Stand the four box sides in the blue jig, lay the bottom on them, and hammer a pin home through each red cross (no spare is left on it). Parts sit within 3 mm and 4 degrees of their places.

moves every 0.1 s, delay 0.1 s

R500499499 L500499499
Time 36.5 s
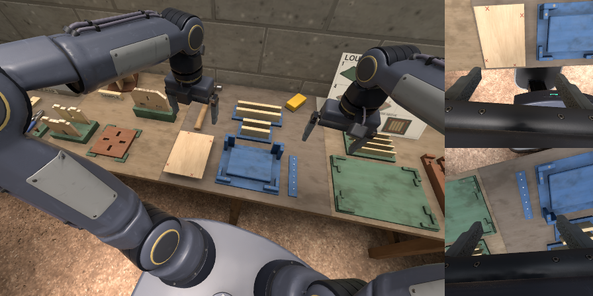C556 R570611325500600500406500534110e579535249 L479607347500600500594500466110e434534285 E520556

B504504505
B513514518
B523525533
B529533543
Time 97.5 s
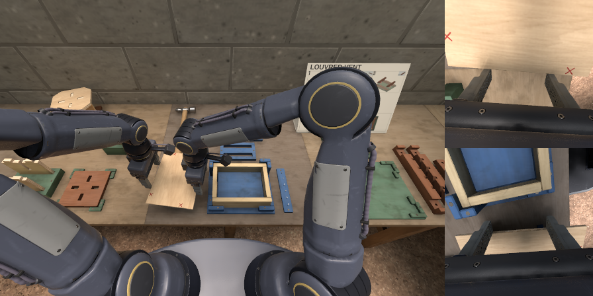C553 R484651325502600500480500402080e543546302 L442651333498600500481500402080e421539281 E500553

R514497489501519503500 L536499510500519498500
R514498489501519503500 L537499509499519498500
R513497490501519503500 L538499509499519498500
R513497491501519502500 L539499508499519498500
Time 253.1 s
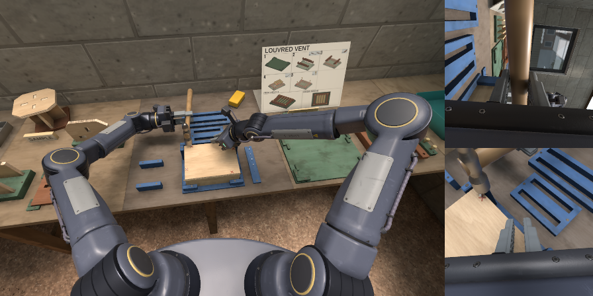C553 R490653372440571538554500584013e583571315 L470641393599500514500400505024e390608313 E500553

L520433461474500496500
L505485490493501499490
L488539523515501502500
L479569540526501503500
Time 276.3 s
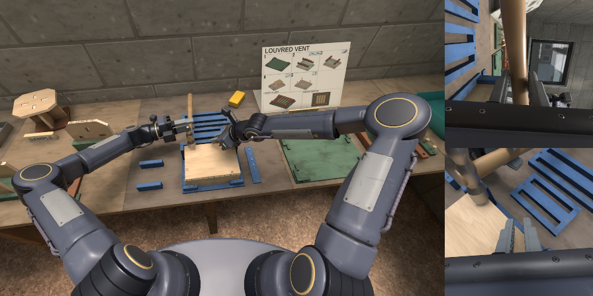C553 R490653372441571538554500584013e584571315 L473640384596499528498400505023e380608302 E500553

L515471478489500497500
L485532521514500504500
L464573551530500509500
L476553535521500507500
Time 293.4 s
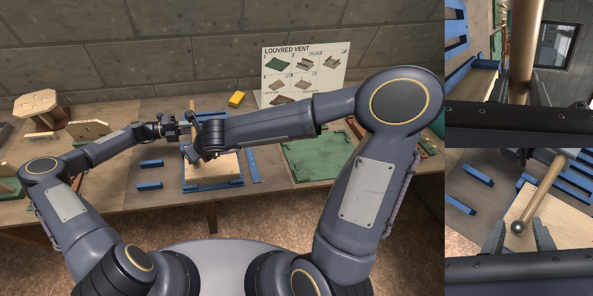C553 R474637345464585539574500568040e562549303 L475644382599500513500400500027e385614309 E500553

R524477489 L501493499
R535484494 L501490499
R544501502 L502488499
R548515509 L502490499
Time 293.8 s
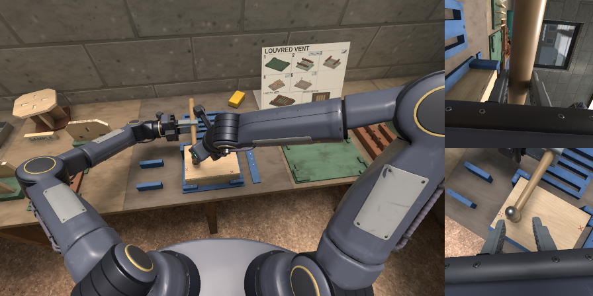C553 R486631343464585539574500568027e573545294 L475642382599501513501400499028e385613309 E500553

R549519511
R550519512 L500497499
R549519511
R549519510 L500498499498499499500
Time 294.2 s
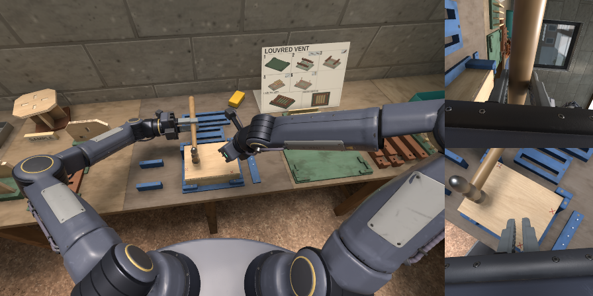C553 R506639348464585539574500568009e584547289 L475640382599500513501400499028e385612309 E500553

R549518511
R546523510
R540531509
R530540506
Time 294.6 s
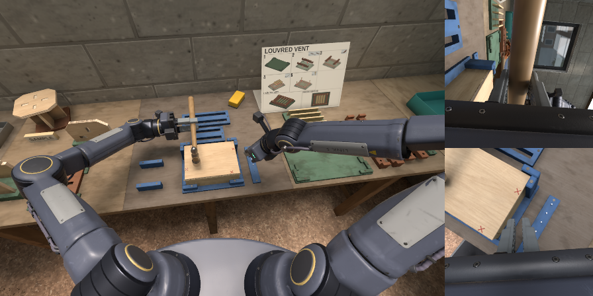C553 R525648352464585539574500568009e594553287 L475640382599500513500400499028e384612309 E500553

R516544504
R506542500
R501531499
R500516498e475495514
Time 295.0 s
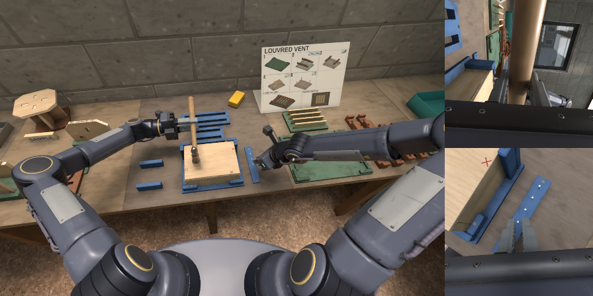C553 R532666354464585539574500568009e590557297 L475640382599500514500400499028e384612308 E500553

Re485496506
hold
L501498499
hold
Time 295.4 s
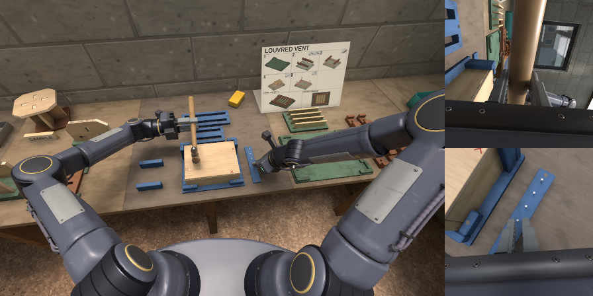C553 R532668354464585539574500568009e586555299 L475640382599500513500400499028e384612308 E500553

hold
R500500499
hold
R499500499
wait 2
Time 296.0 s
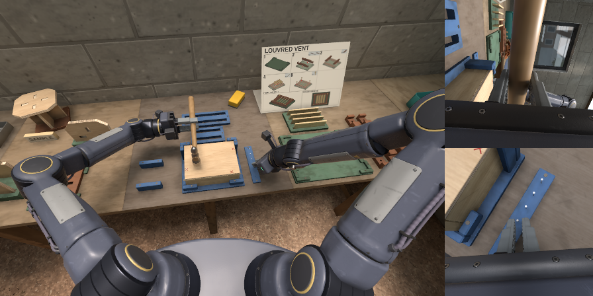C553 R531668354464585539574500568009e586555299 L475640382599500513500400499028e384612308 E500553

hold
R500506497e506509505
R499511497e514516508
R499510499e515518508
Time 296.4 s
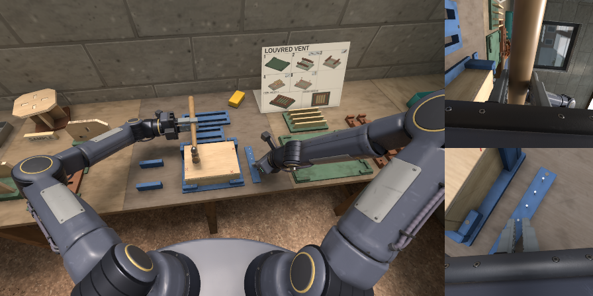C553 R531671353464585539574500568009e588558300 L475640382599500513500400499028e384612308 E500553

R499506500e512513506
R500503499501500500500e506508503
hold
hold
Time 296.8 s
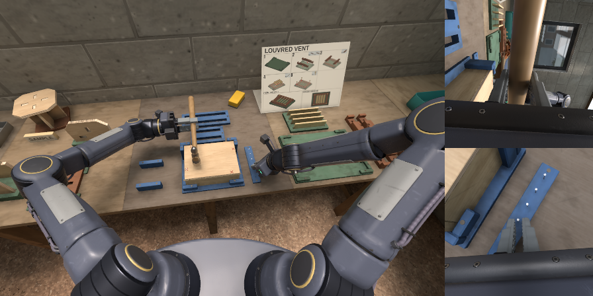C553 R531672354464585539574500567009e592561302 L475640382599500513500400499028e384612308 E500553

hold
R500500499500500500497
hold
hold
R500499499
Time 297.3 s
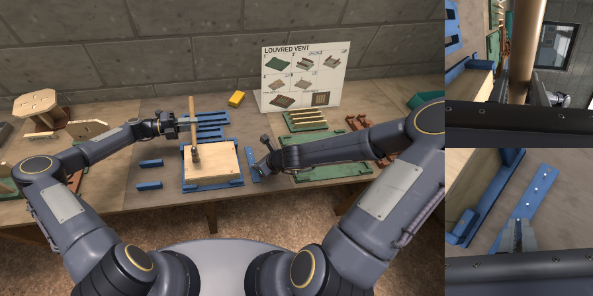C553 R531672354464585539574500568003e592561302 L475639382599500513500400499028e384612308 E500553

R500499499500500500497
hold
hold
hold
R500495498 L507496495497501500500
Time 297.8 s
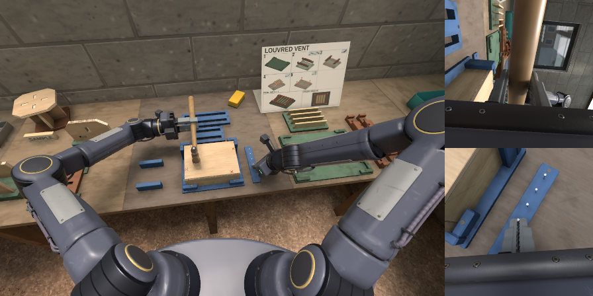C553 R531672354464585539574500567002e591561302 L475639382599500513500400499028e384612308 E500553

R500489498500500500507 L515492491
R500484498e484480491 L523489487497500499500
R500482499e495487489 L525488485497500499500
R501481500 L527488484
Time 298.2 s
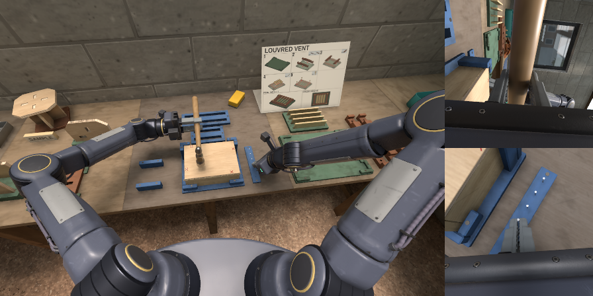C553 R531668353464585539574500567002e587554298 L482637378599500513500400502028e385610308 E500553

R500470500 L532490481496501500500
R498457500 L537494479
R484459505 L529502483496501499500
R468471513 L513512491
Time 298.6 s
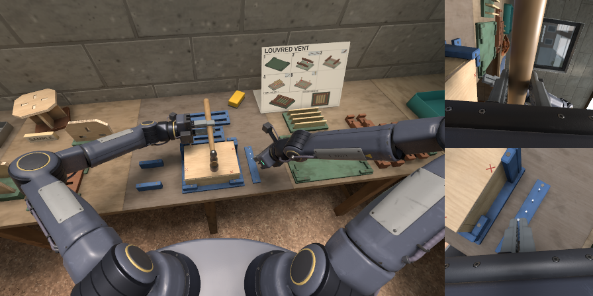C553 R530654354465585539574500567002e594554289 L496634371599500513500400504028e386610311 E500553

R456485519 L501513498
R454495519 L499506500499500500500
R467504513
R483510506
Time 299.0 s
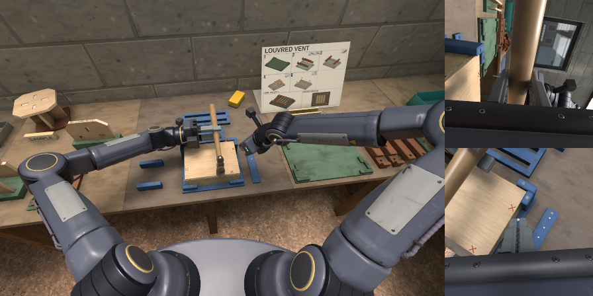C553 R513649362464585539574500568002e584555300 L498638370599500512500400505028e387612311 E500553

R495509502
R499504500
hold
hold
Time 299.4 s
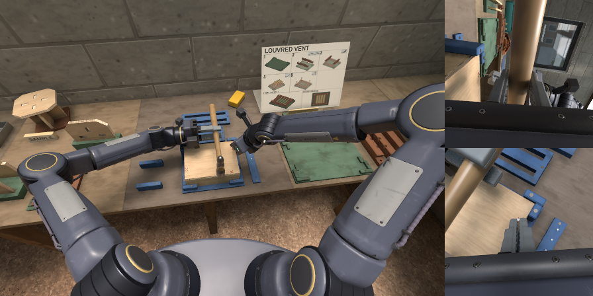C553 R510652363464585539574500567002e582556302 L498638370599500512500400505028e386612311 E500553

R501502499
R501505499499500499500
R501506499
R501504499
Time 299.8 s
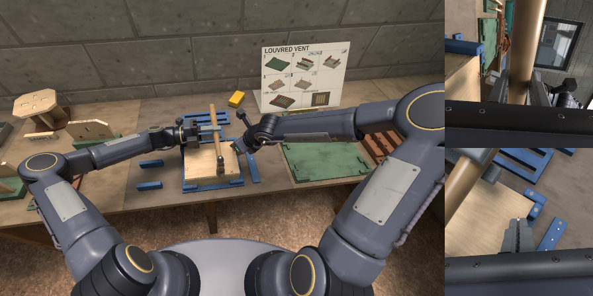C553 R511654363465586538574500567002e582556303 L498638370599500512500400505028e387612311 E500553

R501502499501500501500
R501502499502500502500
R501503499503500503500
R501504499503501503500
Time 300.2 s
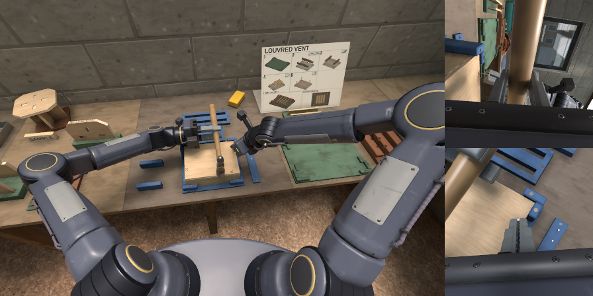C553 R511654363462583541574500568003e582556303 L498638370599500512500400505028e387612311 E500553

R501504499503501502500
R501504498503500502500
R501504498503500503500
R501504498503500503500
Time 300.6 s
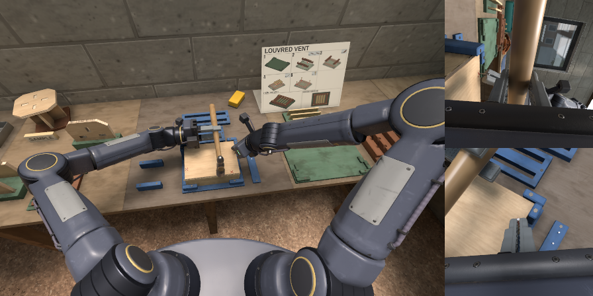C553 R511655363459579545574500567003e578553302 L498638370599500512500400505028e387612311 E500553

R500504497502500502500e504506504
R501504497502500502500e511510505
R501504499e508508504
R500502499e502504503
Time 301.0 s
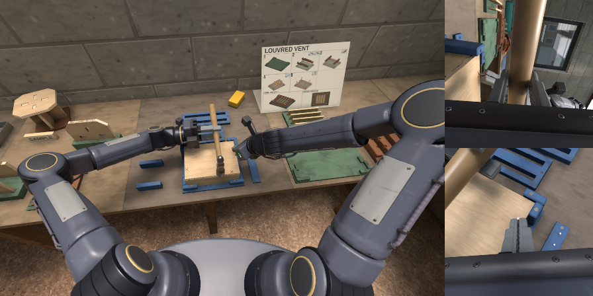C553 R511655363457576548574500567001e581555302 L497638370599500512500400505028e386612311 E500553

R500499499e497498500
R501496499e494494498
Re495495498
R500498498500500500507
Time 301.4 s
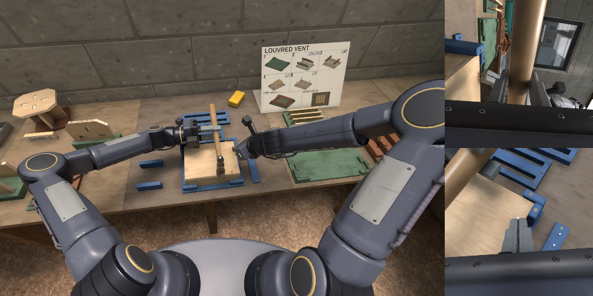C553 R511655363457576548574500567001e580553302 L498638370599500512500400505028e387612311 E500553

hold
hold
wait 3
R500499499500500500490
hold
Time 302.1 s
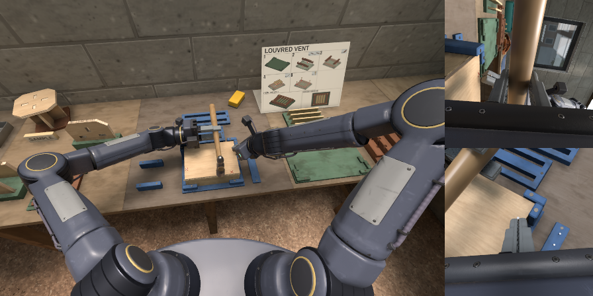C553 R511655363457577548574500567001e579553301 L498638370599500512500400505028e386612311 E500553

hold
R501500499
R501502498501500501500
R500502498503500502500
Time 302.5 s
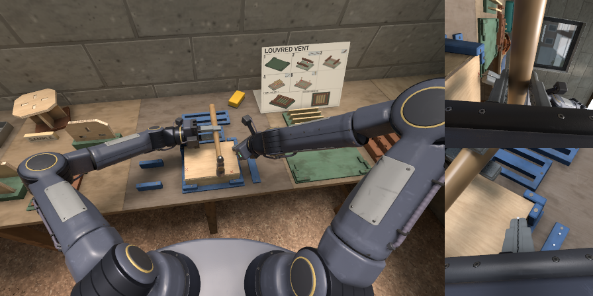C553 R511655363456576548574500567000e581554302 L498638370599500512500400505028e387612311 E500553

R501501500503500503500
R500501500503500503500
R499501500502500502500
R500502499
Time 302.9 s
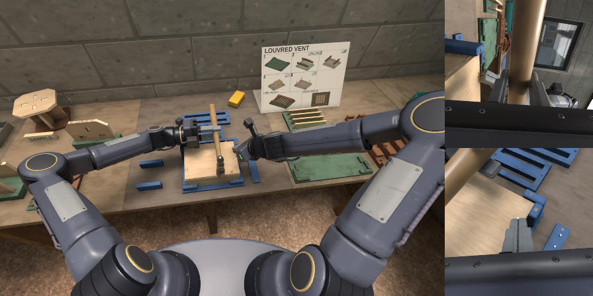C553 R510655363454573551574500567000e589561304 L497638370599500512500400505028e386612311 E500553

R500503499
R501504499
R501504499500500500500
hold
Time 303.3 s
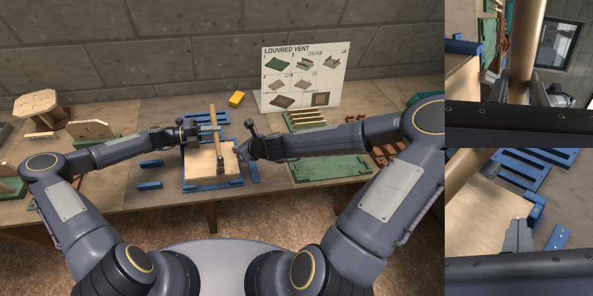C553 R510656363453572551574500567000e591563304 L498638370599500512500400505028e387612311 E500553

hold
hold
L499498506496500499504
L498498515494500499500
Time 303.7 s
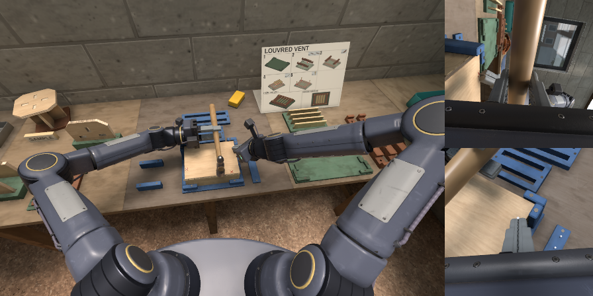C553 R510655364453572552574500567000e591563304 L497638371599500512499400506028e387612312 E500553

L497498529490500499500
L496499540487499498500
L495499548485499498500
L496499548485499498500
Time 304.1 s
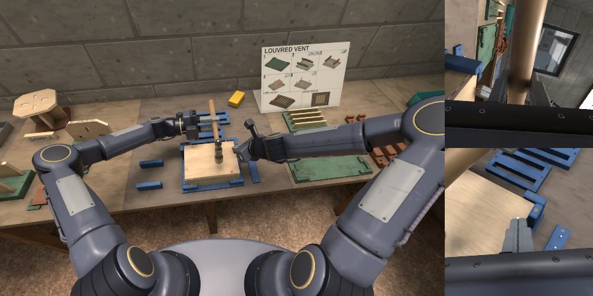C553 R510655363453572552574500568000e591563304 L495638387599500512497402522028e396611319 E500553

L504498542487499498500
L513498533489499498500
L523498522
L528499513
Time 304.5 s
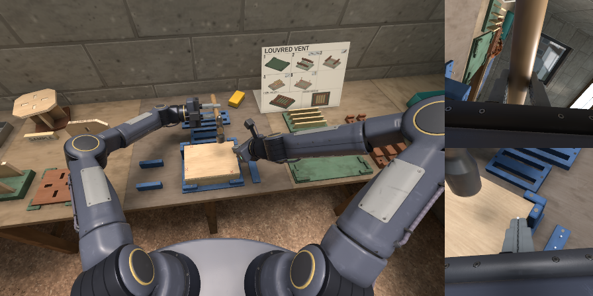C553 R510655363453572551574500568000e591563304 L500638401599500512495407535028e409612328 E500553

L526499505
L520498502
L509498500
L503499499
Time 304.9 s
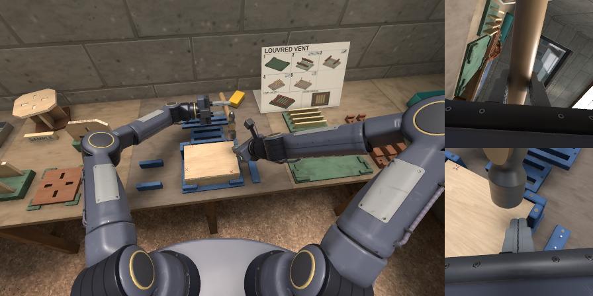C553 R510655363453572552574500568000e591563304 L508638403599500513495406535028e414613330 E500553

hold
L500498499
L500498499502500500500
Re498502503 L500498499522501503500e500509500
L500498499536501505500
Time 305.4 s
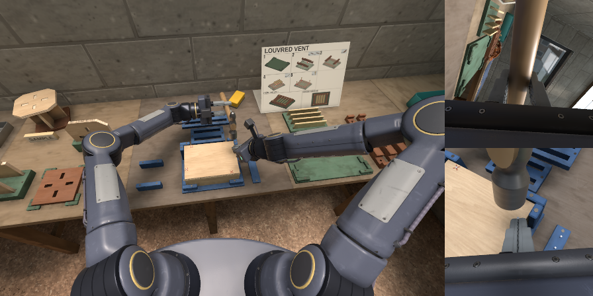C553 R510655363453572552574500568000e591563304 L508638403599500513496405530028e414615330 E500553

L500498500507501500500
L500498499472501496500
L500498499492500499500
L500498499523499503500
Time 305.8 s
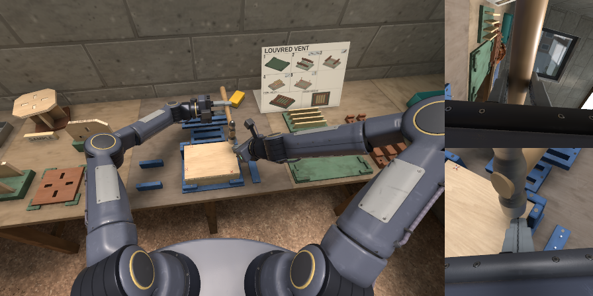C553 R510655363453572552574500568000e591563304 L508638403599500511497404526028e414615330 E500553

L500500499507500501500
L500499499473500496500
L500498499490500498500
L500499499523500503500
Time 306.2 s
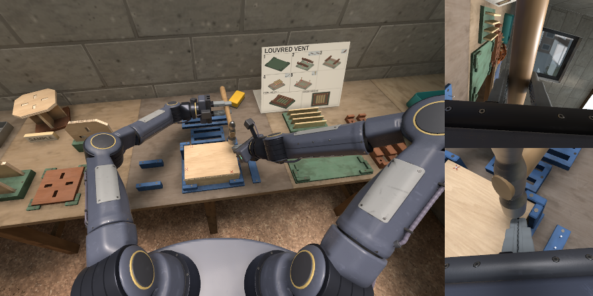C553 R510655363453572552574500568000e591563304 L508638403599500512497404526028e414615330 E500553

L500500499506500501500
L500498499474500496500
L500498499491500499500
L500499499524500503500
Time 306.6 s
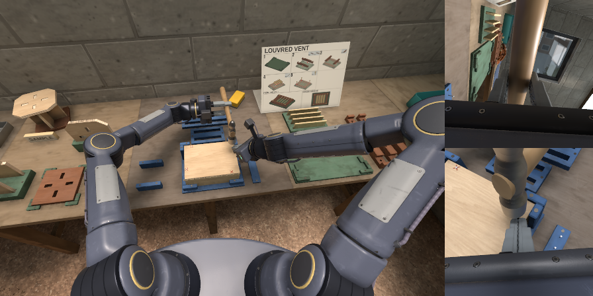C553 R510655363453572552574500568000e591563304 L508638403599500511497404526028e414615331 E500553

L500499499506500500500
L500498499473500496500
L500497499492500499500
L500498499524500503500
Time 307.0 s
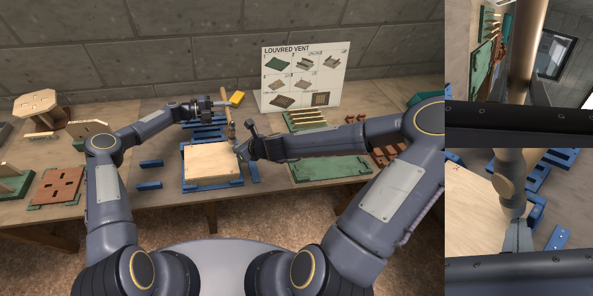C553 R510655363453572552574500568000e591563304 L508638403599500511496404527028e415615331 E500553

L500500499507500501500
L500499499473500496500
L500497499491500499500
L500498499524500503500
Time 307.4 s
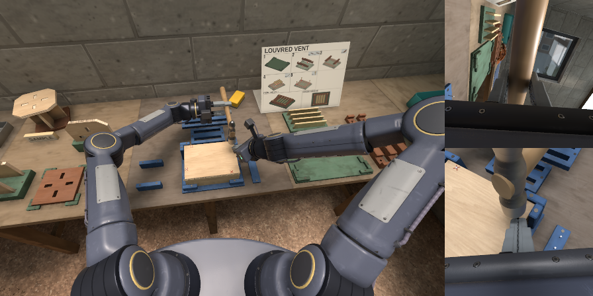C553 R510655363453571552574500568000e591563304 L508638403599499511496404526028e415614331 E500553

L500499499506500501500
L500499499469500496500e502498501
L500497499467500496500
L500499499485500498500
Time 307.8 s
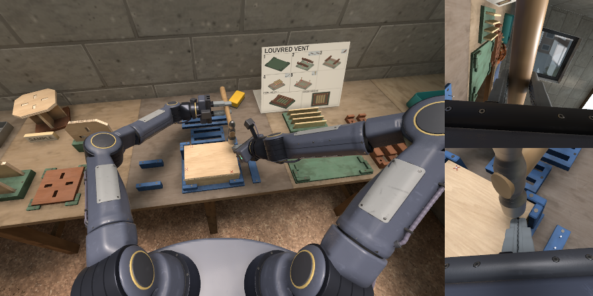C553 R510655363453571552574500568000e591563304 L508638403599500511496405531028e415614331 E500553

hold
hold
L500498498500499500500
L500498498504499501500
